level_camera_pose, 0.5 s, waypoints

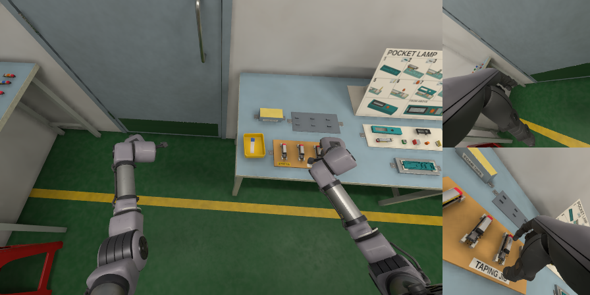R 433 769 323, 28 96 -2, 19 -3 98, 39, tips 15 9 124, 24 83 126, 5 43 74, -11 40 66, -27 38 59. L -356 811 358, -20 98 -3, 60 10 -79, 96, tips 15 12 123, 26 -105 124, 5 -106 125, -16 -106 122, -40 -102 103. Base. Camera 1644, 0 91 42, 100 0 0
R608692331528596498519497598039t500500500i500500500m500500500r500500500l500500500 L411703339480598497560510421096t500500500i500500500m500500500r500500500l500500500 B500500500

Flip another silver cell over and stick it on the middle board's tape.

R608692328510599499519499598039 L411703339480598497559510420096
